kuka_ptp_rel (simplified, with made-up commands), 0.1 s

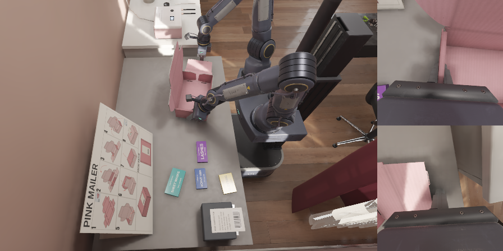R joints -25 14 -30 121 -18 46 20, 362 -244 19, 0 0 -100, -19 -98 0, 0. L joints -16 18 -6 127 -55 14 48, 448 141 24, 48 -15 -86, -18 -98 8, 9. Torso joints 366. Base. Camera 484 699 878, -3 -51 -86, -100 4 1

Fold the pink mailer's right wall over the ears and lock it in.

R: PTP_REL {A1 -0.25, A2 0.73, A3 0.35, A4 -0.70, A5 0.41, A6 0.20, A7 0.35}
R: GRIP(0.1)
L: PTP_REL {A1 0.06, A2 0.03, A3 0.04, A4 -0.03, A5 0.04, A6 0.00, A7 -0.06}
L: GRIP(0.0)
